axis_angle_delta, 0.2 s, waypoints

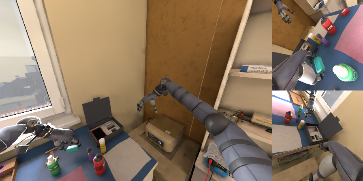R 655 -201 971, 0 0 -100, 31 95 0, 96, tips 15 -12 123, 21 106 124, 4 106 125, -13 107 122, -28 104 102. L 583 272 840, 14 2 -99, -14 99 0, 27, tips 18 -30 124, 21 -103 124, 6 -41 64, -10 -38 58, -21 -38 54. Base. Camera 141 -18 1306, 93 -19 -33, -20 -98 0

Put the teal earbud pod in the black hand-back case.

right position: 0.0 0.0 0.0
left position: 1.2 -1.5 3.0; rotation: 0.00 0.00 1.00 5.0; gripper: 2.4; thumb: 0.0 -0.1 -0.1; index: 0.0 0.2 0.0; middle: 0.0 0.0 0.0; ring: 0.0 0.0 0.0; little: 0.0 0.0 0.0
base: 0.0 0.0 0.0
